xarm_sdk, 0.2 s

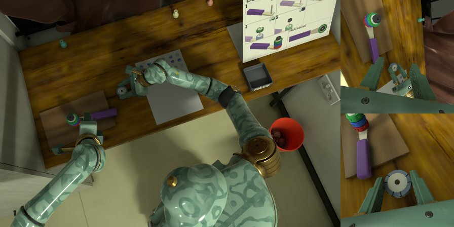R 630 -61 51, 37 68 -64, 88 -48 -1, 45. L 530 118 258, 68 -20 -71, 49 -59 64, 45. Base. Camera 167 58 1223, 22 -17 -96, -62 -78 0
right.set_servo_cartesian([630.0, -61.1, 51.1, -179.5, -50.3, 60.9])
right.set_gripper_position(345)
left.set_servo_cartesian([530.3, 118.0, 257.6, 138.0, -17.4, 54.9])
left.set_gripper_position(349)
base.move(0.0, 0.0, 0.0)

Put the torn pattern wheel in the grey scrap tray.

right.set_servo_cartesian([603.9, -107.8, 60.7, -179.4, -50.3, 56.6])
right.set_gripper_position(259)
left.set_servo_cartesian([530.2, 117.9, 257.8, 138.0, -17.5, 54.9])
base.move(0.1, -0.1, 0.0)
